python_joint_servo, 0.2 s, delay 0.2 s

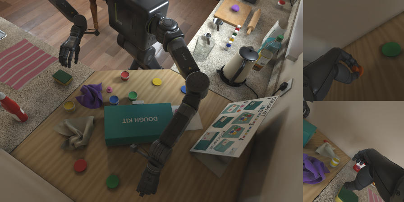R joints 93 53 -122 144 -13 -60 101, 379 -76 153, 48 28 -83, 72 42 56, 72, tips 15 3 124, 21 91 125, 4 91 125, -12 91 122, -28 92 108. L joints 87 67 -107 59 85 -37 22, 546 606 69, 0 0 -100, -92 -38 0, 9, tips 15 -31 124, 24 -56 126, 6 -53 125, -10 -41 58, -22 -41 52. Torso joints 392. Base. Camera 696 642 988, -46 -27 -85, -67 74 12
right.servo_j([1.615, 0.925, -2.136, 2.513, -0.220, -1.052, 1.768])
right.gripper.move(0.072)
right.move_thumb(0.015, 0.003, 0.124)
right.move_index(0.021, 0.091, 0.125)
right.move_middle(0.004, 0.091, 0.125)
right.move_ring(-0.012, 0.091, 0.122)
right.move_little(-0.028, 0.092, 0.108)
left.servo_j([1.526, 1.164, -1.865, 1.038, 1.489, -0.652, 0.389])
left.gripper.move(0.009)
left.move_thumb(0.015, -0.031, 0.124)
left.move_index(0.024, -0.056, 0.126)
left.move_middle(0.006, -0.053, 0.125)
left.move_ring(-0.010, -0.041, 0.058)
left.move_little(-0.022, -0.041, 0.052)
torso.move(0.392)
base.move(0.000, 0.000, 0.000)

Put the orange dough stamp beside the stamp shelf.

right.servo_j([1.615, 0.925, -2.135, 2.512, -0.219, -1.052, 1.768])
right.gripper.move(0.073)
right.move_ring(-0.012, 0.092, 0.122)
right.move_little(-0.028, 0.093, 0.108)
left.servo_j([1.669, 1.407, -1.807, 1.417, 1.404, -0.811, 0.336])
left.gripper.move(0.000)
left.move_thumb(0.016, -0.039, 0.122)
left.move_index(0.023, -0.051, 0.124)
left.move_middle(0.006, -0.051, 0.124)
left.move_little(-0.021, -0.041, 0.053)
